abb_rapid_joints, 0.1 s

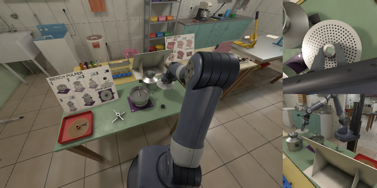R joints 3 34 83 4 37 -10, 625 -17 149, 44 2 -90, 8 -100 1, 26. Torso joints 431. Camera 20 157 675, 66 3 -75, 5 -100 0
MoveAbsJ [2.7,33.7,82.6,4.3,37.4,-10.3], vmax, fine, tool0;
g_MoveTo 25.5;
Set_torso [431.4];

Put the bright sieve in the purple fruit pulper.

MoveAbsJ [-0.1,28.8,82.3,4.3,42.7,-10.6], vmax, fine, tool0;
g_MoveTo 15.3;
